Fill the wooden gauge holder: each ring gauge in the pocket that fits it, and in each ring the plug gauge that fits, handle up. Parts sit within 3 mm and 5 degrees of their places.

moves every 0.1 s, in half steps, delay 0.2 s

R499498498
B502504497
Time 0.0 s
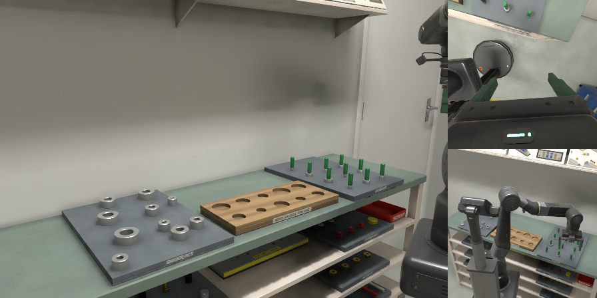C513 R672536533500600500557500582110e636446454

B508513489
B516525478
R492498497 B524536468
B529544461
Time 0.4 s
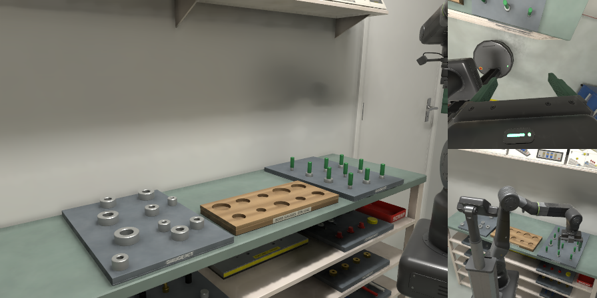C513 R671536530499600500560501580110e631446451

B533549457
B534550456
B532548458
B528542463
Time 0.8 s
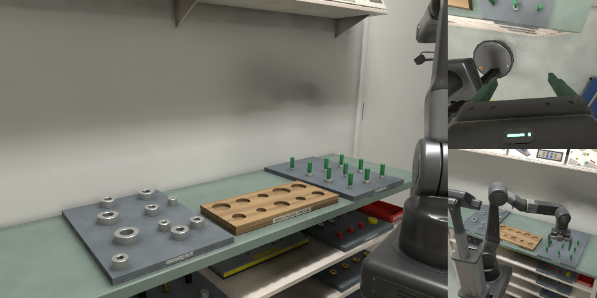C513 R660536517500600500569500572110e612446445

B522533470
B514522480
B506510491
hold
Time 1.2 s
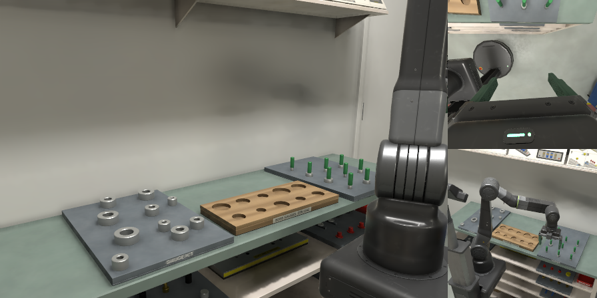C513 R652536509500600500576500565110e598446441

hold
hold
hold
R486500495500500500460
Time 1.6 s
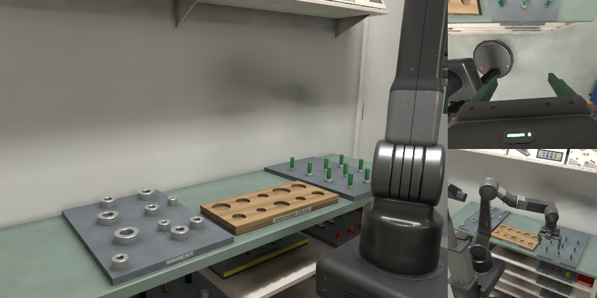C513 R653536509500600500576500565110e598446441

R473504493500500500460
R450510487502500501460
R431516480502502501460
R411520476502502501464
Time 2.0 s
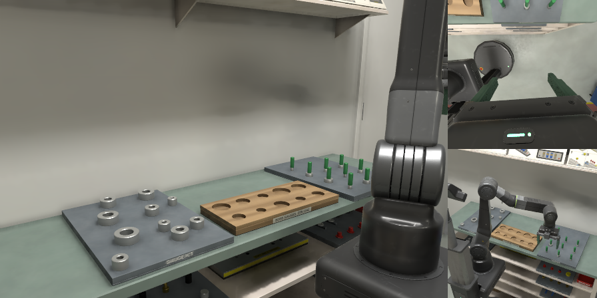C513 R647537508499600500576500565087e596445438

R400524475502502501500
R394526474
R394526474503502502500
R392524472
